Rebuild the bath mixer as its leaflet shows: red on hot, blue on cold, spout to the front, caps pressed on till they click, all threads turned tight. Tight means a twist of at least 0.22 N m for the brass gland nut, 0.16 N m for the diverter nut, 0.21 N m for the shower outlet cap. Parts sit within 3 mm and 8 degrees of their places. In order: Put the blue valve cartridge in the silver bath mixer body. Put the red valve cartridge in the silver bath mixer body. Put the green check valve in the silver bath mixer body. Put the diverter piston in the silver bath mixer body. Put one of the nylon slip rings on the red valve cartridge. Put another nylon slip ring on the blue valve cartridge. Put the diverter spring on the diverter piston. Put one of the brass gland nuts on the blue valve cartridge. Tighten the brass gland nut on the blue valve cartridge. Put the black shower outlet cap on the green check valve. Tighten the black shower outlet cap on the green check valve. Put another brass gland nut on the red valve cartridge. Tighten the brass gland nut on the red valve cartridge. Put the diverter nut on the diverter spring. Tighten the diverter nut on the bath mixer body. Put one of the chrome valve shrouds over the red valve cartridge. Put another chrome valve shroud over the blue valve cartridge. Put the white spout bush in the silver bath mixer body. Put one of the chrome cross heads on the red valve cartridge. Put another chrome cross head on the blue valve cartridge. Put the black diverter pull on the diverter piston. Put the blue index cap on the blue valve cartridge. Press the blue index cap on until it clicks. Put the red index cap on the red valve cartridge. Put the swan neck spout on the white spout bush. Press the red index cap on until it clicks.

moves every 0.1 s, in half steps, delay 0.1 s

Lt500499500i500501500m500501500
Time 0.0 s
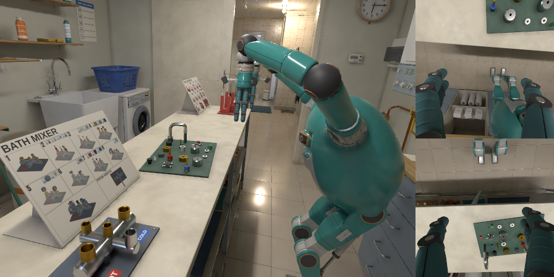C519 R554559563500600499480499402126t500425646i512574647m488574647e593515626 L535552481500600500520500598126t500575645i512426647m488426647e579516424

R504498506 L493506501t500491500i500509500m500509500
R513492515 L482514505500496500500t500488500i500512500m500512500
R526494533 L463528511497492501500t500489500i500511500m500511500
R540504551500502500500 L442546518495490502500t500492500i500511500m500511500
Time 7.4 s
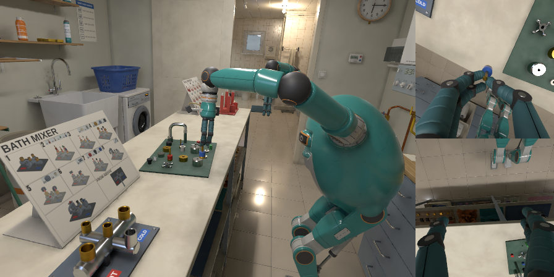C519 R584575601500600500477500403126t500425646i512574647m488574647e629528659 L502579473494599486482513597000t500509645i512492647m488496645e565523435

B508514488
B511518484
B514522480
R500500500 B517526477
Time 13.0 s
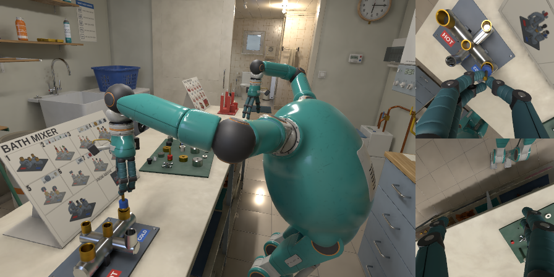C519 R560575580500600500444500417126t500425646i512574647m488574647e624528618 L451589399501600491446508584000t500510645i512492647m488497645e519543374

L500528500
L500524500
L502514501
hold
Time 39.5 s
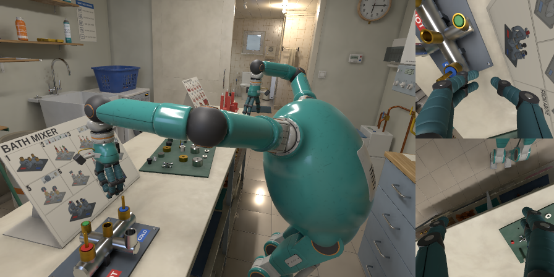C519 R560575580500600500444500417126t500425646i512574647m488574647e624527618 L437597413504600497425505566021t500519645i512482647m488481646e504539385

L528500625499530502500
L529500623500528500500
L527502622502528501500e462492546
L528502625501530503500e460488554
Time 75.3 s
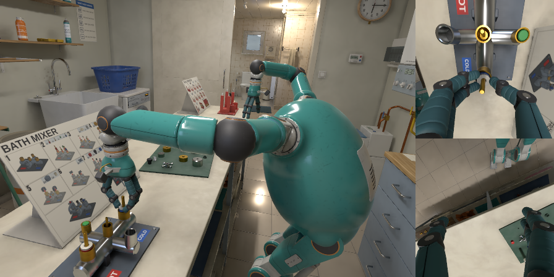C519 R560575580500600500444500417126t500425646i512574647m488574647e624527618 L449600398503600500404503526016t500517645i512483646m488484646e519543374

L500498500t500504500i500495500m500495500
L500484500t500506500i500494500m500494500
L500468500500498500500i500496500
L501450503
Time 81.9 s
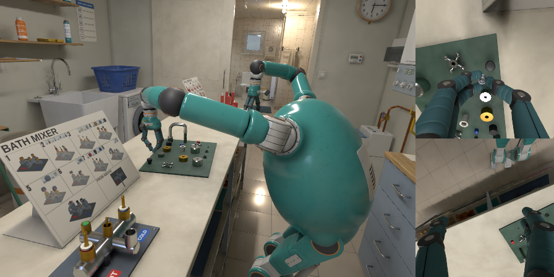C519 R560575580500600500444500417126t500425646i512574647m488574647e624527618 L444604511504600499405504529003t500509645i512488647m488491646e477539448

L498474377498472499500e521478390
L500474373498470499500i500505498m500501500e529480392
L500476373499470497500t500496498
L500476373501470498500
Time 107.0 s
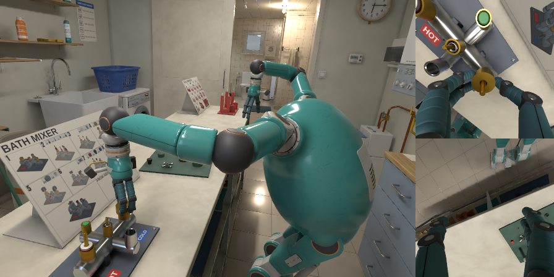C519 R560575580500600500444500417126t500425646i512574647m488574647e624527618 L449601398502600498452503588031t500524645i512476646m488475646e518549373

L500500500500616500500
L500500500502616501500
L503500499502616501500e509506495
L501500498502616501500
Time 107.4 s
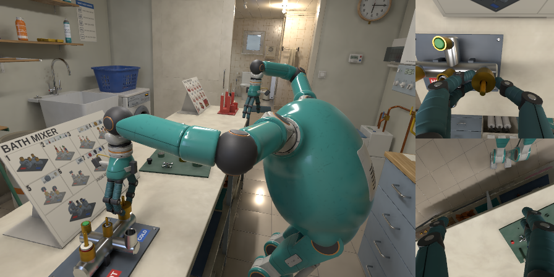C519 R560575580500600500444500417126t500425646i512574647m488574647e624527618 L450601398499600497536503593031t500524645i512476646m488475646e520549373

L501500498500616500500e504512497
L501500498500616500500
L501500498502616501500e504506497
L501500498502610501500
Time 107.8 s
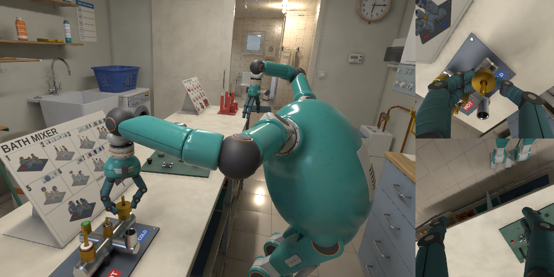C519 R560575580500600500444500417126t500425646i512574647m488574647e624528618 L450601398497600499594503534031t500524645i512476646m488476646e521551372

L501500498500596500500e501508498
L500500500500560500500
L500500500
L500500500500504500500
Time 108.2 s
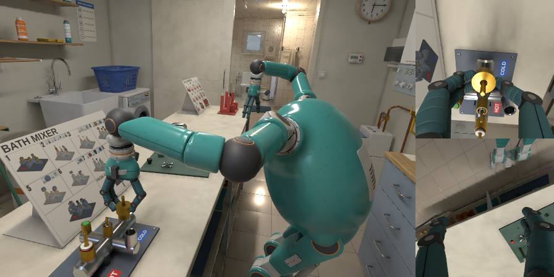C519 R560575580500600500444500417126t500425646i512574647m488574647e624527618 L450601398496600501597504478031t500524645i512476646m488476646e522552371

hold
hold
Lt500483494i500514496m500513496
L500500500500492500500t500494498i500505499m500504499
L500500500500466500500t500501500i500499500m500499500
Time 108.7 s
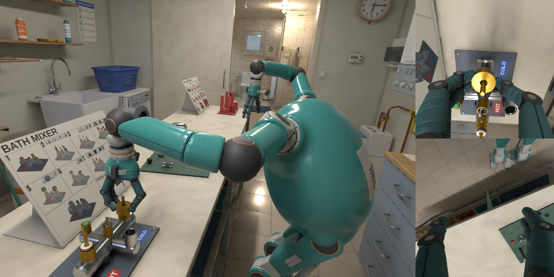C519 R560575580500600500444500417126t500425646i512574647m488574647e624527618 L450601398496600501597504478032t500524645i512476647m488475646e522552371

L499500502500434500500t500502500i500498500m500498500
L499500502499408497500t500503500i500497500m500497500e494496504
L499500502498392499500t500504500i500496500m500496500
L499500502500386500500e494494504
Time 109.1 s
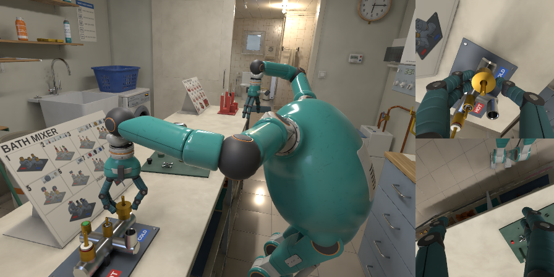C519 R560575580500600500444500417126t500425646i512574647m488574647e624527618 L450601398497600499595503531038t500528645i512473647m488472646e522551372

L499500502500384500500m500499500
L497500501500384500500t500501500e491496505
L497500501498384499500t500501500
L497500501498384499500m500499500e491496505
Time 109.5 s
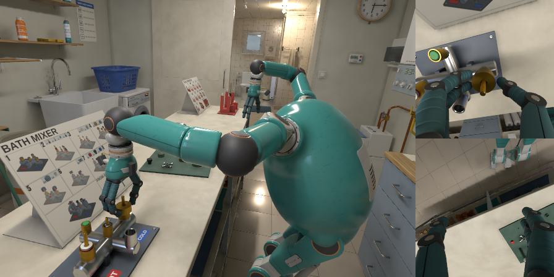C519 R560575580500600500444500417126t500425646i512574647m488574647e624528618 L450601398499600498539503592043t500530645i512470647m488470646e520550372

L498500499500384500500
L496500498500384500500e494498504
L498500499498382499500
L498500499498384499500
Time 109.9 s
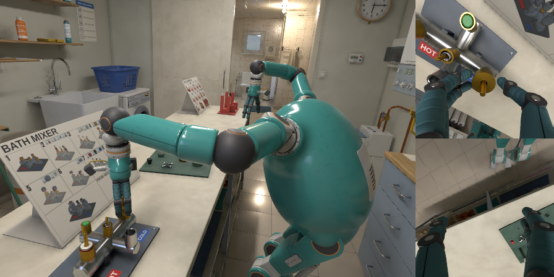C519 R560576580500600500444500417126t500425646i512574647m488574647e624528618 L449601398502600498455503589044t500531645i512470647m488470646e519549373

L499498497500384500500e497498501
L499500497500384500500
L499500497498384499500e500500500
L499500497498384499500
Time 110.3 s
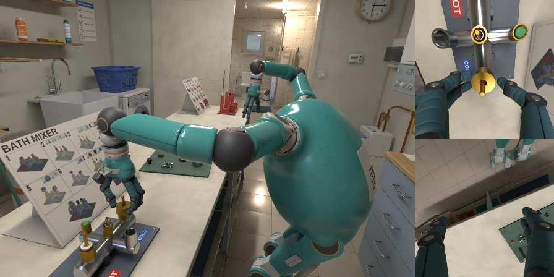C519 R560575580500600500444500417126t500425646i512574647m488574647e624528618 L449601398503600500403503524044t500531645i512470647m488470646e518548374

L501500498500384500500e506502496
L504500497500384500500
L501500498498384499500e506506496
L501502498498384499500
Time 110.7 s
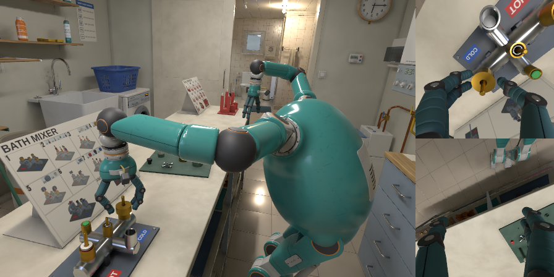C519 R560575580500600500444500417126t500425646i512574647m488574647e624527618 L449601397502600503419503442044t500531645i512470647m488470646e519548373

L503500499500384500500
L504500500500382500500e512502495
L503500499500382500500
L502500501500384500500e506504496
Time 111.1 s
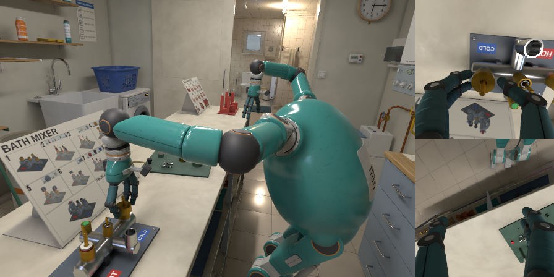C519 R560575580500600500444500417126t500425646i512574647m488574647e624528618 L450601397500600503492503400044t500531645i512470647m488470646e521548372

L502498501500386500500
L502500501500392500500e504502497
L502500501501404498500
L501500503501440498500
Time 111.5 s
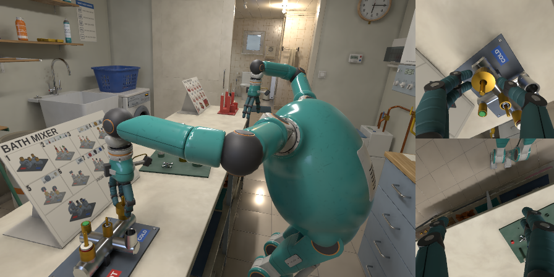C519 R560575580500600500444500417126t500425646i512574647m488574647e624527618 L450601397497600503567504426044t500531645i512470647m488470646e522549371

hold
L500500500
hold
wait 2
Lt500495500i500505500m500505500
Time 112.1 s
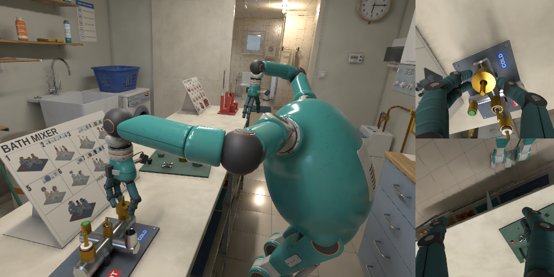C519 R560575580500600500444500417126t500425646i512574647m488574647e624527618 L450601398498600503579503438044t500531645i512470647m488470646e522548372

hold
L500500500500502500500t500495500i500505500
Lt500495500i500506500m500505500
Lt500497499i500504499m500503499
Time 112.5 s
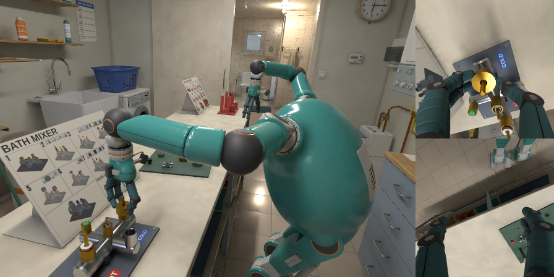C519 R560575580500600500444500417126t500425646i512574647m488574647e624527618 L450601398498600503578503438036t500527645i512474647m488473647e522548372

L500500500500508500500t500488496i500510497m500509498
L499500497500534500500t500480492i500516494m500515495
L499500497500562500500t500478492i500518494m500517495e497506501
L498500499499588502500t500478492i500518494m500517495
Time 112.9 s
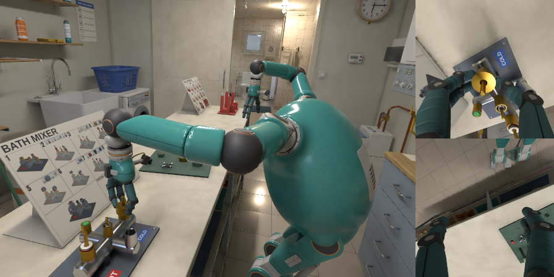C519 R560575580500600500444500417126t500425646i512574647m488574647e624527618 L450601398498600503567503425032t500525645i512476647m488475646e522548372

L498500499499606502500m500517495e495504502
L496500498500616500500
L496500498502618501500e491498505
L498500499502616501500
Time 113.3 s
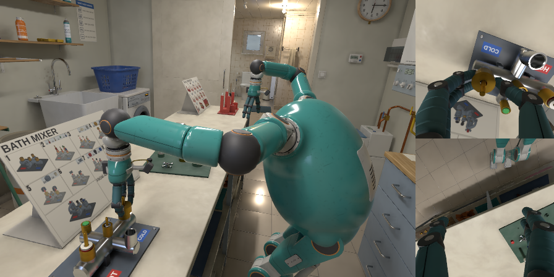C519 R560575580500600500444500417126t500425646i512574647m488574647e624527618 L450601397500600503494503400032t500524645i512476647m488475646e521549372

L497498501500616500500e491500505
L497500501500616500500
L497500501500618500500e491498505
L497498501502616501500
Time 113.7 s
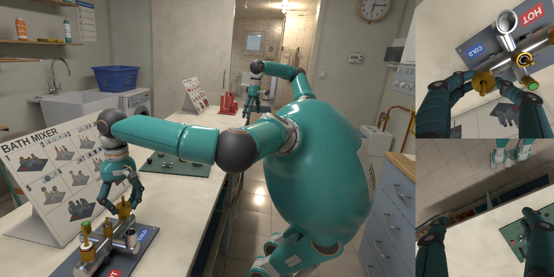C519 R560575580500600500444500417126t500425646i512574647m488574647e624528618 L449601397503600503421504439032t500524645i512476647m488475646e520548373

L499500502502616501500e495502502
L499500502502616501500
L499500502500616500500e497504501
L499500502499616502500
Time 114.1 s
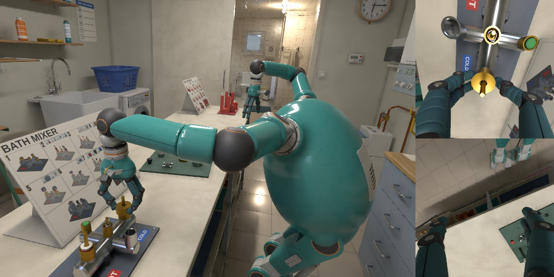C519 R560575580500600500444500417126t500425646i512574647m488574647e624527618 L449601398503600500402503521032t500524645i512476647m488475646e518548374

L501500503502616501500
L501500503502618501500e504506497
L502500501500618500500
L502500501500616500500
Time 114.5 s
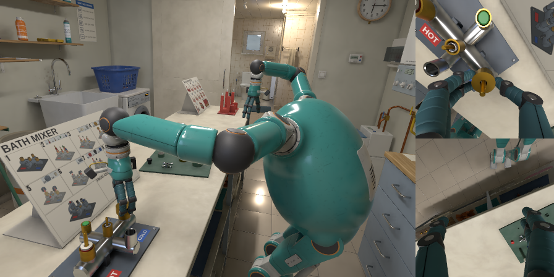C519 R560575580500600500444500417126t500425646i512574647m488574647e624527618 L449601398502600498453503588032t500524645i512476646m488475646e519549373

L502500501500616500500e506506496
L502500501502616501500
L503500499502616501500e510512494
L503500499500616500500
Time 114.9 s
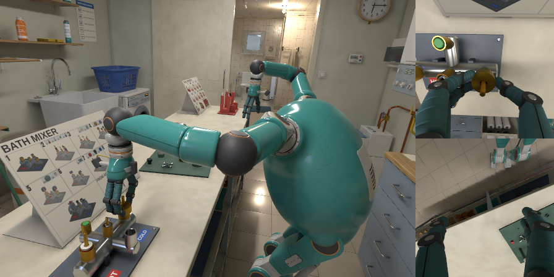C519 R560575579500600500444500417126t500425646i512574647m488574647e624527618 L450601398499600497535503593032t500524645i512476646m488475646e520550373

L501500498500616500500e506506496
L501500498501616498500
L501500498503616499500e506510496
L501500498502610501500
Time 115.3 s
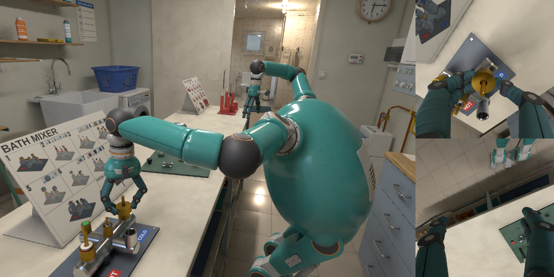C519 R560575580500600500444500417126t500425646i512574647m488574647e624527618 L450601398497600499594503534032t500524645i512476646m488475646e521551372

L501500498500596500500
L501500498500558500500
L500500500500522500500
hold
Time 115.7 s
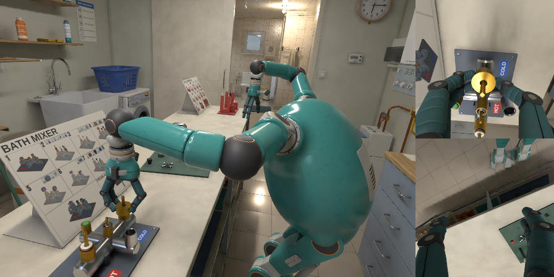C519 R560575580500600500444500417126t500425646i512574647m488574647e624527618 L450601398497600501598504479032t500524645i512476646m488475646e522551371

hold
Lt500484494i500514496m500513496
L500500500500494500500t500494499i500505499m500505499
L500500500500466500500t500501500i500499500m500499500e497506501
L499500502500434500500t500502500i500498500m500498500
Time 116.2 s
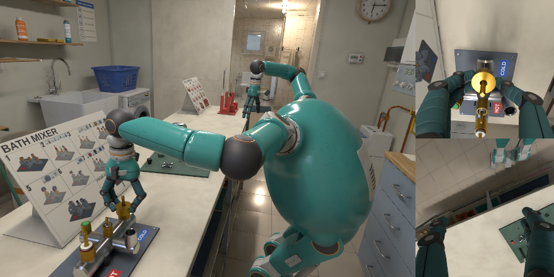C519 R560575580500600500444500417126t500425646i512574647m488574647e624527618 L450601398497600501598504479032t500525645i512476647m488475646e522551371

L499500502500408500500t500503500i500497500m500497500e497498501
L499500502498392499500t500503500i500497500m500497500
L499500502499386497500i500497500m500498500e491494505
L499500502500384500500t500502500
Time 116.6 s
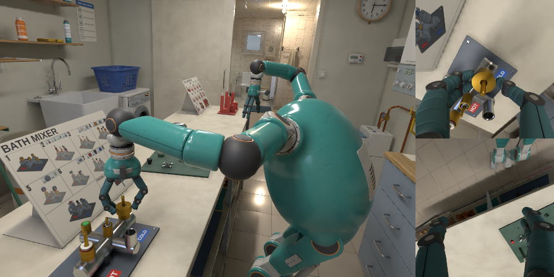C519 R560575580500600500444500417126t500425646i512574647m488574647e624527618 L450601398497600499591503541039t500528645i512472647m488472646e522551372

L497500501500384500500e494498504
L497500501500384500500t500502500i500499500m500499500
L497500501498384499500e490492506
L498500499498384499500
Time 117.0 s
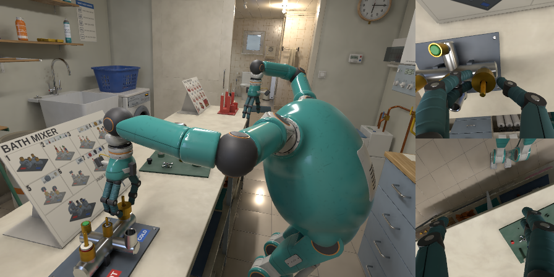C519 R560575580500600500444500417126t500425646i512574647m488574647e624528618 L450601398499600498528503596042t500530645i512470647m488471646e520550373

L498500499500382500500e494496504
L496498498500384500500
L496500498498384499500e494498504
L498500499498384499500
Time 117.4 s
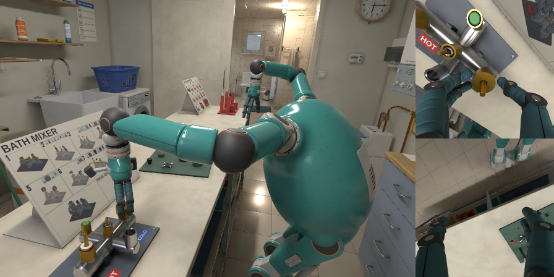C519 R560575580500600500444500417126t500425646i512574647m488574647e624528618 L449601398502600498446503584044t500531645i512470647m488470646e519548373

L501500498500384500500e501504498
L500500496500384500500
L500500496498384499500
L501500498498384499500e503500499
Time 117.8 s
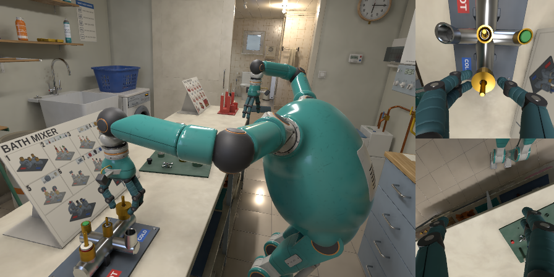C519 R560575580500600500444500417126t500425646i512574647m488574647e624527618 L449601398503600501401503513044t500531645i512470647m488470646e518548373

L500500500500384500500
L501500498500384500500e509504495
L504500497498384499500
L503500499498384499500e507508495
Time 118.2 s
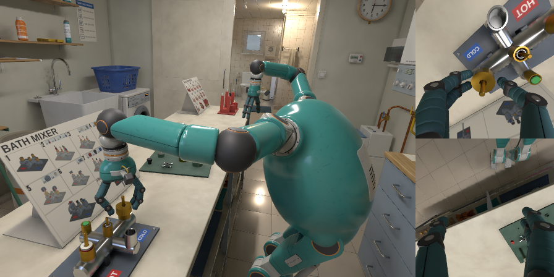C519 R560575580500600500444500417126t500425646i512574647m488574647e624528618 L449601397502600503425504433044t500531645i512470647m488470646e520548373

L503500499500384500500
L502500501500384500500
L504502500499384497500e508500497
L502500501500384500500
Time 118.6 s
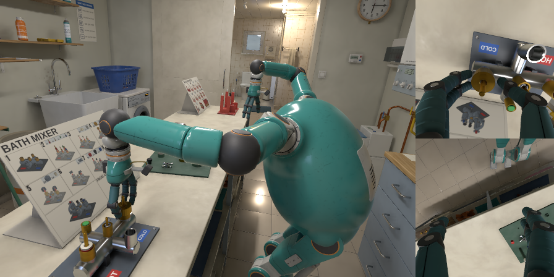C519 R560575580500600500444500417126t500425646i512574647m488574647e624527618 L450601397500600503502503400044t500531645i512470647m488470646e521548372

L502498501500390500500e506506496
L502498501500404500500
L499500502500442500500
L500502500500478500500
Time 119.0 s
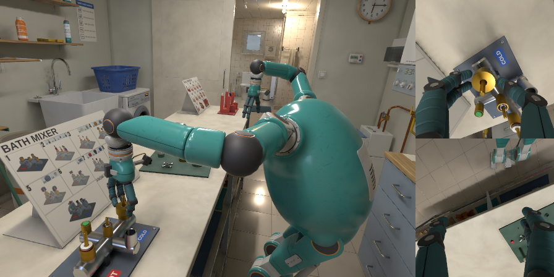C519 R560575580500600500444500417126t500425646i512574647m488574647e624527618 L450601397497600503573504431044t500531645i512470647m488470646e523549371

hold
hold
Lt500496500i500505500m500504500
L500500500500502500500t500495500m500505500
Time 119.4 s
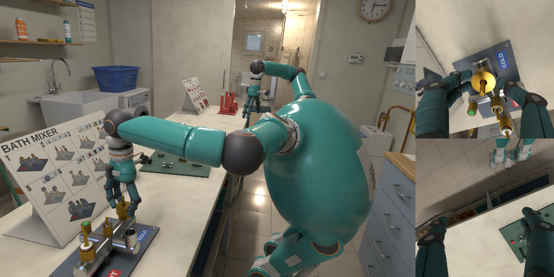C519 R560575580500600500444500417126t500425646i512574647m488574647e624527618 L450601397497600502579504439044t500531645i512470647m488470646e523549371

Li500505500
L500500500500502500500t500496500i500501500m500505500
Lt500500501i500501500m500501500
L500500500500508500500t500492498i500508498m500506499
